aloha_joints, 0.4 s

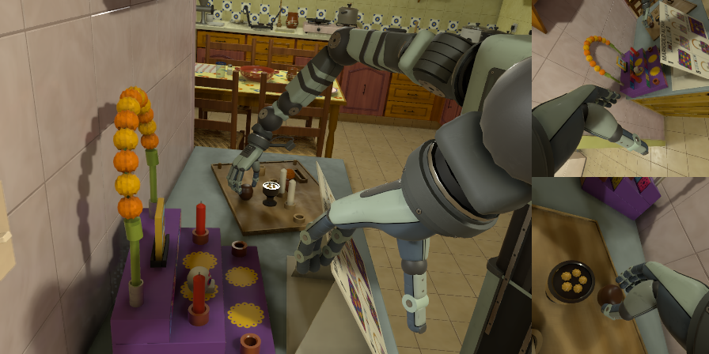R joints 123 85 -13 65 -16 -35 -95, 293 -620 48, -6 -2 -100, 94 33 -6, 43, tips 13 12 104, 18 69 106, 3 67 105, -10 68 103. L joints 141 31 19 85 -1 -52 -79, 546 203 377, 0 0 -100, -28 96 0, 81, tips 13 10 103, 18 -89 104, 3 -89 105, -11 -90 102. Torso joints 821. Base. Camera 770 446 614, -41 -81 -41, -91 41 8
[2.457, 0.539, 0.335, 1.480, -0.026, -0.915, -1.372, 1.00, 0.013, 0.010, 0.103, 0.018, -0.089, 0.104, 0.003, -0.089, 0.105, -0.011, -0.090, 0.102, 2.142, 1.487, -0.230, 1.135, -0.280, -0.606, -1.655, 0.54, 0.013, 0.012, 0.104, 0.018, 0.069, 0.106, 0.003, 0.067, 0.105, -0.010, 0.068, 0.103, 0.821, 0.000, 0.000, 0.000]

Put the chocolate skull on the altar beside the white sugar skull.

[2.454, 0.537, 0.329, 1.481, -0.035, -0.911, -1.369, 1.00, 0.013, 0.010, 0.103, 0.018, -0.089, 0.104, 0.003, -0.089, 0.105, -0.011, -0.090, 0.102, 1.512, 1.458, 0.302, 1.055, -0.408, -0.605, -1.566, 0.44, 0.013, 0.013, 0.104, 0.018, 0.062, 0.106, 0.003, 0.063, 0.105, -0.010, 0.062, 0.103, 0.823, 0.000, 0.000, 0.000]
